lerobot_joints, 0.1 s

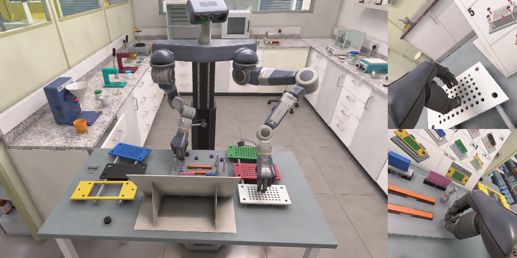R joints 13 -35 -43 126 -50 -67 44, 298 -108 73, 5 -1 -100, 94 -34 5, 0, tips 16 37 124, 24 52 125, 6 52 124, -10 43 56, -22 42 51. L joints 52 92 -131 101 25 -35 94, 506 249 77, 5 0 -100, -100 3 -5, 24, tips 15 -27 124, 23 -66 126, 6 -67 125, -10 -40 66, -21 -39 59. Torso joints 690. Base. Camera 1283 -4 854, -85 -4 -52, -3 100 -2
{"right_j1.pos": 12.9, "right_j2.pos": -35.5, "right_j3.pos": -43.0, "right_j4.pos": 126.2, "right_j5.pos": -49.9, "right_j6.pos": -67.5, "right_j7.pos": 44.4, "right_grip.pos": 0, "right_thumb_x.pos": 15.7, "right_thumb_y.pos": 36.9, "right_thumb_z.pos": 123.5, "right_index_x.pos": 23.7, "right_index_y.pos": 52.2, "right_index_z.pos": 124.9, "right_middle_x.pos": 6.2, "right_middle_y.pos": 52.0, "right_middle_z.pos": 124.0, "right_ring_x.pos": -9.9, "right_ring_y.pos": 43.2, "right_ring_z.pos": 56.0, "right_little_x.pos": -21.7, "right_little_y.pos": 41.8, "right_little_z.pos": 51.1, "left_j1.pos": 52.3, "left_j2.pos": 91.6, "left_j3.pos": -131.1, "left_j4.pos": 100.9, "left_j5.pos": 25.2, "left_j6.pos": -35.3, "left_j7.pos": 93.6, "left_grip.pos": 25, "left_thumb_x.pos": 15.0, "left_thumb_y.pos": -27.1, "left_thumb_z.pos": 124.3, "left_index_x.pos": 23.5, "left_index_y.pos": -66.3, "left_index_z.pos": 125.7, "left_middle_x.pos": 6.5, "left_middle_y.pos": -66.6, "left_middle_z.pos": 125.2, "left_ring_x.pos": -9.9, "left_ring_y.pos": -40.3, "left_ring_z.pos": 66.1, "left_little_x.pos": -21.1, "left_little_y.pos": -39.1, "left_little_z.pos": 59.4, "t1.pos": 690.4, "forward.pos": 0.0, "left.pos": 0.0, "turn_left.pos": 0.0}

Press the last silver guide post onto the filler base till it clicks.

{"right_j1.pos": 12.4, "right_j2.pos": -36.2, "right_j3.pos": -42.2, "right_j4.pos": 125.9, "right_j5.pos": -50.4, "right_j6.pos": -66.0, "right_j7.pos": 45.5, "right_grip.pos": 0, "right_thumb_x.pos": 15.7, "right_thumb_y.pos": 46.9, "right_thumb_z.pos": 120.5, "right_index_x.pos": 22.0, "right_index_y.pos": 46.0, "right_index_z.pos": 122.4, "right_middle_x.pos": 5.6, "right_middle_y.pos": 45.4, "right_middle_z.pos": 120.4, "right_ring_x.pos": -10.0, "right_ring_y.pos": 43.5, "right_ring_z.pos": 55.9, "right_little_x.pos": -21.3, "right_little_y.pos": 41.5, "right_little_z.pos": 51.4, "left_j1.pos": 52.3, "left_j2.pos": 91.6, "left_j3.pos": -131.1, "left_j4.pos": 100.9, "left_j5.pos": 25.2, "left_j6.pos": -35.3, "left_j7.pos": 93.6, "left_grip.pos": 25, "left_thumb_x.pos": 14.9, "left_thumb_y.pos": -26.7, "left_thumb_z.pos": 124.3, "left_index_x.pos": 23.4, "left_index_y.pos": -66.8, "left_index_z.pos": 125.3, "left_middle_x.pos": 6.8, "left_middle_y.pos": -67.4, "left_middle_z.pos": 125.2, "left_ring_x.pos": -10.0, "left_ring_y.pos": -40.4, "left_ring_z.pos": 66.2, "left_little_x.pos": -21.6, "left_little_y.pos": -39.0, "left_little_z.pos": 59.5, "t1.pos": 690.4, "forward.pos": 0.0, "left.pos": 0.0, "turn_left.pos": 0.0}
